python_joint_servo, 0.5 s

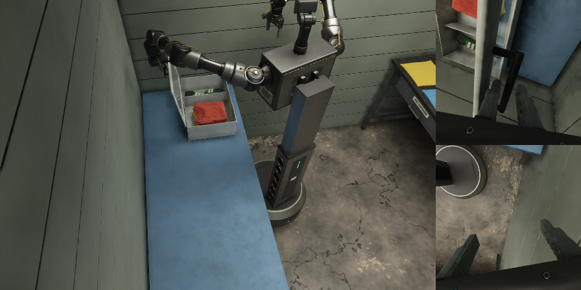R joints 128 23 -118 108 -68 29 76, 499 -185 521, 0 0 -100, 99 10 0, 91. L joints 112 50 -129 54 -67 41 -99, 602 542 442, 17 -31 -94, 33 91 -24, 23. Torso joints 925. Base. Camera -953 1028 1772, 53 -29 -80, -48 -88 0
right.servo_j([2.232, 0.403, -2.064, 1.890, -1.183, 0.503, 1.331])
right.gripper.move(0.091)
left.servo_j([1.953, 0.878, -2.253, 0.944, -1.170, 0.716, -1.736])
left.gripper.move(0.023)
torso.move(0.925)
base.move(0.000, 0.000, 0.000)

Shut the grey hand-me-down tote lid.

left.servo_j([1.928, 0.881, -2.238, 0.952, -1.148, 0.702, -1.722])
